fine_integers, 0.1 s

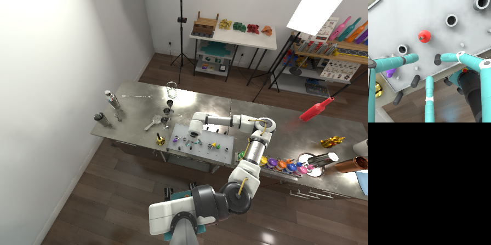R 439 -144 116, 11 3 -99, -99 -8 -12, 45, tips 0 -29 199, 25 15 200, -25 14 200. Base. Camera 41 -22 1148, 49 -8 -87, -17 -98 0
43947,-14445,11602,-22383,20606,-1000,4548,0,-2929,19939,2527,1476,19954,-2501,1442,19978,0,0,0

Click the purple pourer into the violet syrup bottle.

46745,-8362,9697,-21847,20842,-1080,4519,0,-2850,19956,2533,1482,19948,-2505,1453,19972,3,-4,0
